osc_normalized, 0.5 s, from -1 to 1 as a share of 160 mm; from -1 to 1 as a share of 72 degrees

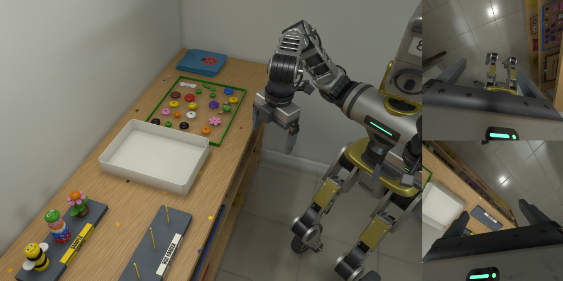R 476 -118 431, 0 0 -100, 0 100 0, 110. L 358 186 399, 0 0 -100, 0 -100 0, 110. Base. Camera 1026 330 1069, -44 -57 -69, -79 61 1

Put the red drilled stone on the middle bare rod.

[0.000, 0.000, 0.000, 0.000, 0.000, 0.000, -1.00, 0.000, 0.000, 0.000, 0.000, 0.000, 0.000, -1.00, 0.950, -0.073, -0.125]
